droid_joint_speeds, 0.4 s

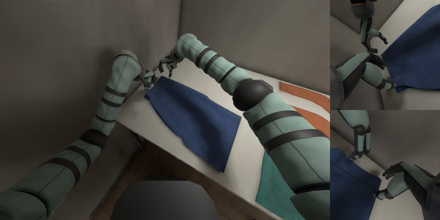R joints 90 24 -51 50 92 -69 8, 709 -4 831, 0 1 -100, 67 74 1, 47, tips 13 10 104, 18 69 105, 3 69 105. L joints 58 13 -12 98 62 -117 47, 607 72 833, 0 0 -100, -90 44 0, 48, tips 12 -9 104, 18 -69 105, 3 -69 105. Torso joints 140. Base. Head 0 42. Camera 214 0 1233, 54 0 -84, 0 -100 0

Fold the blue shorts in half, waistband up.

[-0.03, -0.12, 0.01, -0.22, -0.02, 0.09, -0.20, 0.42, 0.000, 0.000, 0.000, 0.000, 0.000, 0.000, 0.000, 0.000, 0.000, -0.07, 0.04, -0.04, -0.10, -0.11, 0.28, -0.23, 0.41, 0.000, 0.000, 0.000, 0.000, 0.000, 0.000, 0.000, 0.000, 0.000, 0.000, 0.000, 0.000, 0.000, 0.00, 0.00]
